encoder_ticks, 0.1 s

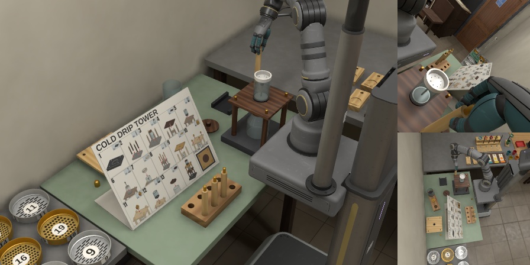R joints 32 20 -11 87 33 102 -134, 369 -164 334, 0 6 -100, 3 100 6, 14, tips 13 26 104, 17 52 106, 3 52 105. Torso joints 575. Base. Camera -425 1202 1237, 48 -61 -63, -79 -61 -1
2416,2272,1919,3042,2426,3208,526,14,13,26,104,17,52,106,3,52,105,575,0,0,2048

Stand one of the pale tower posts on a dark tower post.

2417,2285,1921,3050,2430,3200,520,0,13,33,102,17,48,104,3,50,104,575,0,0,2048
